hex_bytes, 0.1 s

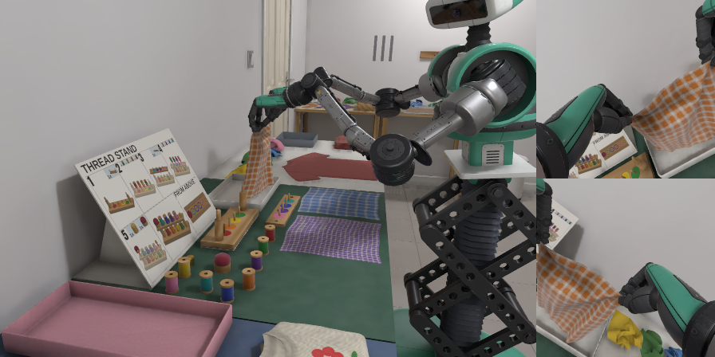R 10 233 1467, -42 91 -5, -91 -42 7, 0, tips 14 39 125, 19 50 125, 4 47 125, -13 47 122, -27 48 110. L -28 233 1274, -37 90 22, 86 42 -30, 0, tips 14 -43 124, 20 -52 126, 4 -46 125, -13 -47 122, -28 -49 109. Base. Camera 496, 0 30 95, 100 -1 0

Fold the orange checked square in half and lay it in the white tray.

7E57FA866800800800FFF8008008008008008008008008008008008008008008007EC805868800800800FFF800800800800800800800800800800800800800800800800800800
